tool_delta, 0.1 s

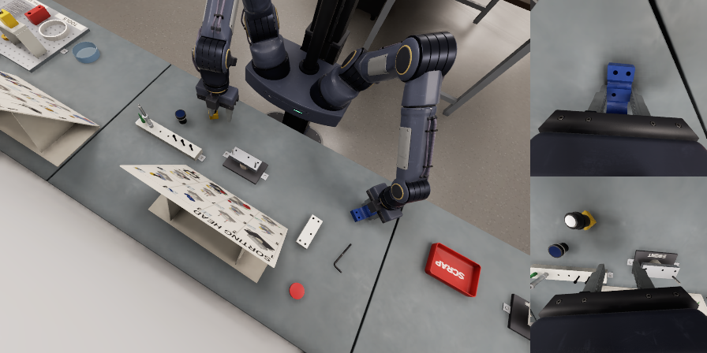R -87 648 483, 0 100 -1, 94 0 -34, 50. L 430 783 214, 0 100 0, 33 0 -94, 40. Base. Camera 1648, 8 92 39, 100 -9 0

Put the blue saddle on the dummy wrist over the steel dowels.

R545458502500500463500 L499500500500500500461 B500500500
